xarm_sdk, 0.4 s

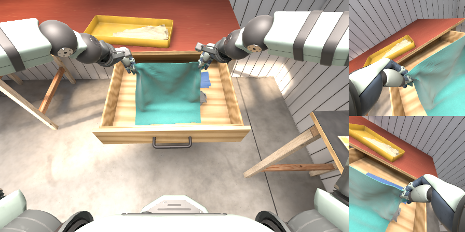R 601 -96 951, 5 37 -93, 99 -13 0, 0, tips 15 38 105, 19 44 106, 4 34 103, -10 39 102. L 582 142 950, 2 -38 -93, -100 -4 0, 0, tips 12 -40 104, 19 -43 106, 3 -40 106, -11 -38 102. Base. Head 0 58. Camera 124 0 1370, 53 0 -85, 0 -100 0
right.set_servo_cartesian([601.0, -96.0, 951.4, 180.0, -22.1, 82.5])
right.set_gripper_position(0)
right.move_thumb(14.6, 38.4, 104.8)
right.move_index(18.7, 44.3, 106.2)
right.move_middle(3.9, 33.9, 103.1)
right.move_ring(-10.4, 38.6, 102.5)
left.set_servo_cartesian([581.5, 142.4, 950.4, -179.7, -22.1, -87.6])
left.set_gripper_position(0)
left.move_thumb(11.9, -40.1, 103.8)
left.move_index(18.7, -42.6, 105.6)
left.move_middle(3.2, -40.3, 105.9)
left.move_ring(-10.7, -38.3, 102.4)
base.move(0.0, 0.0, 0.0)
head.move(0.0, 57.9)

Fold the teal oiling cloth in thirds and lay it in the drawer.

right.set_servo_cartesian([592.5, -96.1, 925.8, 181.7, -21.9, 82.5])
right.set_gripper_position(5)
right.move_thumb(19.2, 78.3, 77.3)
right.move_index(14.0, 15.6, 89.6)
right.move_middle(4.9, 26.4, 98.1)
right.move_ring(-10.4, 39.3, 102.4)
left.set_servo_cartesian([577.7, 142.9, 924.0, -181.3, -22.1, -87.2])
left.move_thumb(19.0, -76.6, 77.7)
left.move_index(14.8, -17.3, 91.2)
left.move_middle(4.5, -26.5, 97.5)
left.move_ring(-10.7, -38.2, 102.4)
